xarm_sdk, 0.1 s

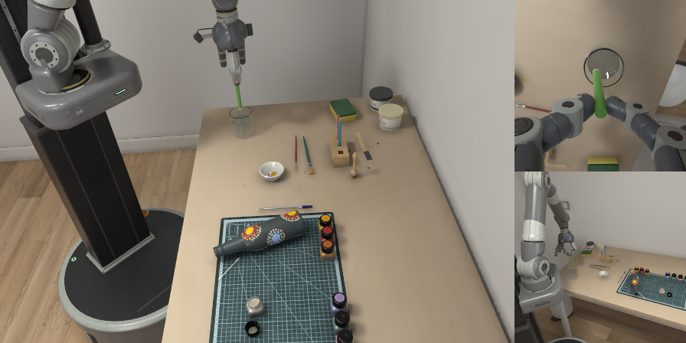R 268 415 221, 0 0 -100, -80 60 0, 7, tips 0 -16 176, 30 99 175, 0 14 178, -30 99 175. Camera 1246 -362 893, -59 49 -65, 70 71 -9
arm.set_servo_cartesian([268.3, 415.0, 221.3, 180.0, 0.2, -126.7])
arm.set_gripper_position(38)
arm.move_thumb(0.0, -16.4, 175.7)
arm.move_index(30.3, 98.8, 175.0)
arm.move_middle(0.0, 13.7, 178.1)
arm.move_ring(-30.3, 98.8, 175.0)

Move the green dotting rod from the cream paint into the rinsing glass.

arm.set_servo_cartesian([268.3, 415.2, 220.1, 180.0, 0.2, -126.7])
arm.set_gripper_position(0)
arm.move_thumb(0.0, -8.8, 172.9)
arm.move_index(30.3, 98.4, 175.2)
arm.move_middle(0.0, 2.0, 173.8)
arm.move_ring(-30.3, 98.4, 175.2)
